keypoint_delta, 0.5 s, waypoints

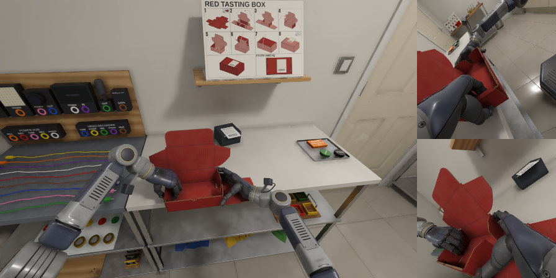R 29 533 427, -98 15 -14, -15 -5 99, 96, tips 15 -31 111, 21 125 111, 4 125 112, -12 121 113, -28 118 92. L -149 548 389, 0 100 0, -99 0 -14, 15, tips 15 -32 123, 21 -61 124, 4 -62 124, -13 -61 121, -28 -63 109. Base. Head -7 36. Camera 1397, 0 58 81, 100 0 0

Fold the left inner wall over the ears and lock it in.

R498518499498480499499488500t500503502i500498501m500500500r500501500l499500500 L496500502515501501486501497t503474490i500514496m500508497r501504499l500504500 B500500500
